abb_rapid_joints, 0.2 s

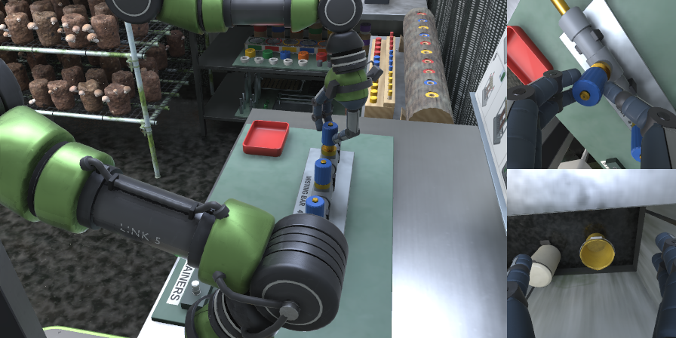R joints 5 44 32 -3 -116 -5, 625 -271 88, 0 0 -100, 100 0 0, 126, tips 0 -75 146, 12 74 147, -12 74 147. L joints 5 38 52 18 -76 127, 687 270 128, -21 22 -95, 66 -69 -31, 22, tips 0 20 145, 12 -19 147, -12 -19 146. Torso joints 829. Base. Camera 728 -549 617, -20 79 -58, 98 21 -4
T_ROB_R: MoveAbsJ [4.6,44.5,32.0,-3.3,-116.3,-5.0], vmax, fine, tool0;
T_ROB_R: g_MoveTo 126.1;
T_ROB_R: Set_thumb [0.0,-74.9,145.6];
T_ROB_R: Set_index [11.5,73.6,146.7];
T_ROB_R: Set_middle [-11.5,73.6,146.7];
T_ROB_L: MoveAbsJ [4.6,38.4,51.8,17.5,-76.3,127.1], vmax, fine, tool0;
T_ROB_L: g_MoveTo 22.1;
T_ROB_L: Set_thumb [0.0,20.0,145.1];
T_ROB_L: Set_index [11.5,-19.2,146.5];
T_ROB_L: Set_middle [-11.5,-19.3,146.2];
Set_torso [829.4];
Set_base [0.0,0.0,0.0];

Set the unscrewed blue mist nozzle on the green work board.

T_ROB_R: MoveAbsJ [4.7,44.4,32.1,-3.3,-116.3,-5.0], vmax, fine, tool0;
T_ROB_L: MoveAbsJ [4.9,36.3,56.3,18.6,-76.9,127.0], vmax, fine, tool0;
T_ROB_L: g_MoveTo 7.3;
T_ROB_L: Set_thumb [0.0,8.0,141.0];
T_ROB_L: Set_index [11.5,-9.3,144.0];
T_ROB_L: Set_middle [-11.5,-11.2,143.8];
Set_base [0.0,-0.1,0.0];
